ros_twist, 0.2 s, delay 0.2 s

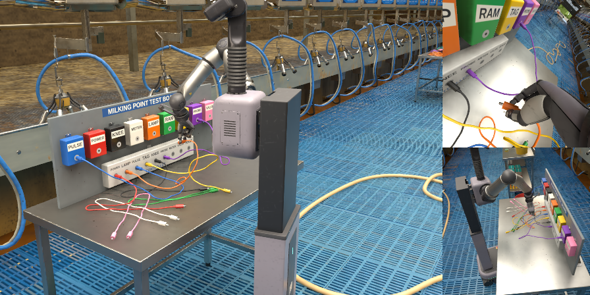R 390 -270 988, 21 14 -97, -31 -93 -21, 3, tips 10 29 104, 14 51 106, 6 38 52, -8 36 46. Base. Camera -414 1398 1530, 33 -89 -30, -94 -35 0

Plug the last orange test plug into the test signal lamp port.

twist: {linear: {x: 0.000, y: 0.000, z: 0.000}, angular: {x: 0.00, y: 0.00, z: 0.00}}
gripper: {position: 0.000}
thumb: {thumb_x: 0.000, thumb_y: 0.000, thumb_z: 0.000}
index: {index_x: 0.000, index_y: 0.000, index_z: 0.000}
middle: {middle_x: 0.000, middle_y: 0.000, middle_z: 0.000}
ring: {ring_x: 0.000, ring_y: 0.000, ring_z: 0.000}
cmd_vel: {linear: {x: 0.000, y: 0.000}, angular: {z: 0.00}}
